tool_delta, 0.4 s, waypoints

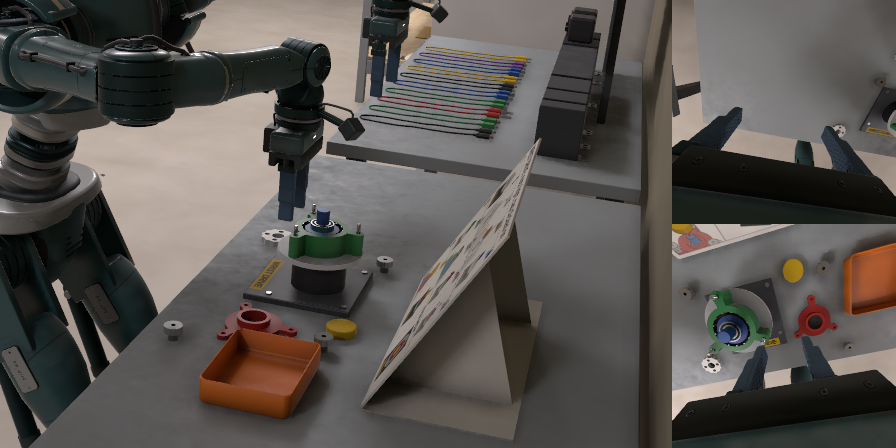R -19 556 1472, -1 100 0, -26 0 -97, 48. L 125 479 1923, 0 100 0, -27 0 -96, 110. Base. Camera 1540, 3 37 93, 100 -8 0

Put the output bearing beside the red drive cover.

R527415513 L500500500 B500500500
